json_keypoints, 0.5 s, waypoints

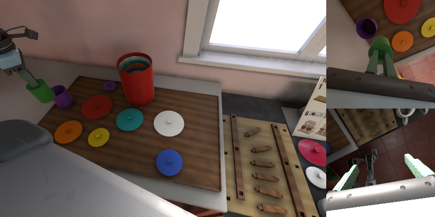R 328 -302 317, 0 0 -100, 1 -100 0, 110. L 373 598 198, 1 0 -100, -50 -87 0, 14. Base. Head 24 52. Camera 201 31 543, 56 25 -79, 41 -91 0
{"right": {"points": [327.3, -301.9, 436.8, 327.2, -236.8, 316.8, 328.2, -366.8, 316.7]}, "left": {"points": [372.2, 598.0, 318.4, 364.5, 583.3, 198.4, 381.2, 612.4, 198.4]}, "base": [0.0, 0.0, 0.000], "head": [0.419, 0.905]}

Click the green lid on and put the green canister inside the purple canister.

{"right": {"points": [327.3, -302.0, 436.7, 327.2, -236.8, 316.7, 328.2, -366.8, 316.6]}, "left": {"points": [420.1, 627.6, 314.6, 413.4, 614.5, 194.5, 428.2, 640.4, 194.6]}, "head": [0.419, 0.903]}
